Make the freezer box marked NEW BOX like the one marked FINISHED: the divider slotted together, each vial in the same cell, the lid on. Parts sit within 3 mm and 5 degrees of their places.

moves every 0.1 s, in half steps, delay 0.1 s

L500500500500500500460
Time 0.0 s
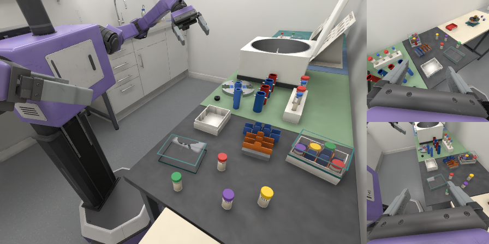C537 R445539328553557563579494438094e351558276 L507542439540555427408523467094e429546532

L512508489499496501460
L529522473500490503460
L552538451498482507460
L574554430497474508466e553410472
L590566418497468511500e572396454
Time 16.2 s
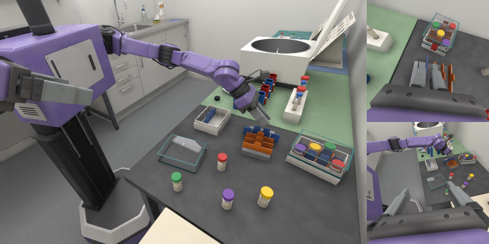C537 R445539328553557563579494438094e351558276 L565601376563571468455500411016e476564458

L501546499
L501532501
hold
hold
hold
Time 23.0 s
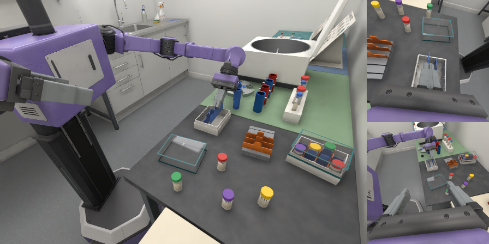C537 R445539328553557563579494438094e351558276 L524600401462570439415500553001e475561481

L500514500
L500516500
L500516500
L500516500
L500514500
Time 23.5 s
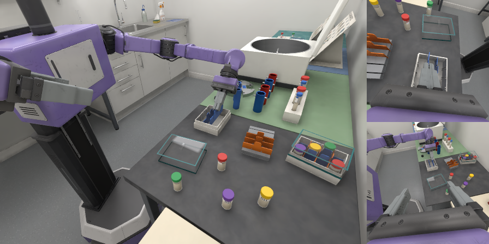C537 R445539328553557563579494438094e351558276 L524603401462570439415500553001e475562481

L500514500
L500514500
L500516500
L500516500
L500516500
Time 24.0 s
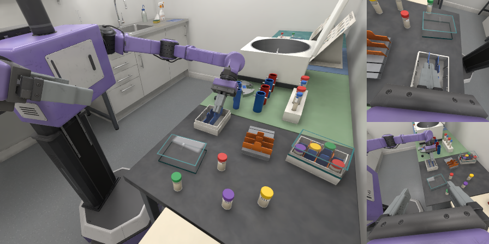C537 R445539328553557563579494438094e351558276 L524606401462570439415500553001e475563480

L500516500
L500516500
L500514500
hold
hold
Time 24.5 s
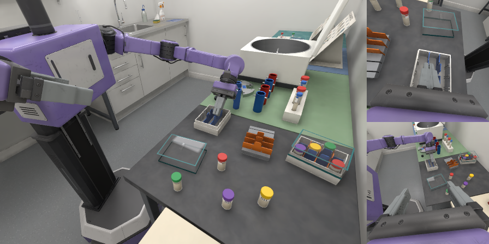C537 R445539328553557563579494438094e351558276 L524608401462570439415500553001e474564480

hold
L499502501501500501515
hold
hold
hold
L500490500
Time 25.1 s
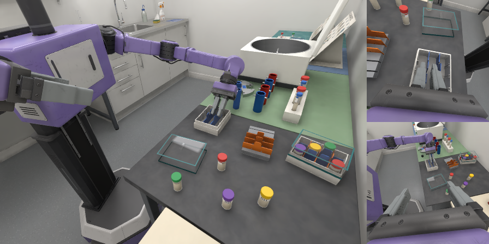C537 R445539328553557563579494438094e351558276 L524609401462570439415499553016e474564479

L501466499500498500500
L504440496499494499500
L513422485499482499500
L522420477499470499500
L534440468499460499500
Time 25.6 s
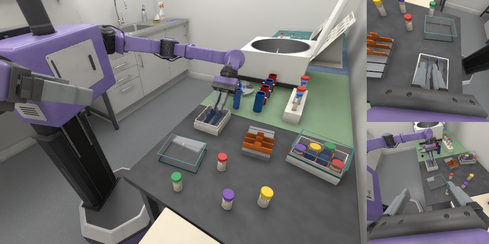C537 R445539328553557563579494438094e351558276 L526599399467570437411500546016e475561482

L538466464497454500500
L541486462497450500500
L544496462497448500500
L544498462497446500500
L542498463497446500500
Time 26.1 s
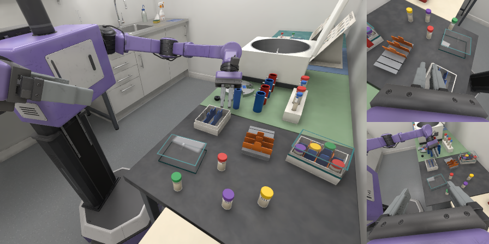C537 R445539328553557563579494438094e351558276 L533594392489569429401500516016e474563483

L542498463496446498500
L544498465497448497500e494518497
L544498465497448497500e498518489
L544498465497448500500
L542498466497446500500
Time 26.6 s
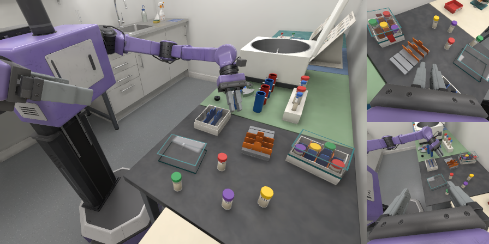C537 R445539328553557563579494438094e351558276 L542594385515568429402501481016e473566482

L542498466497446500500
L541498467499446499500
L541498467497448497500
L541500467497448497500
L542498469496448498500
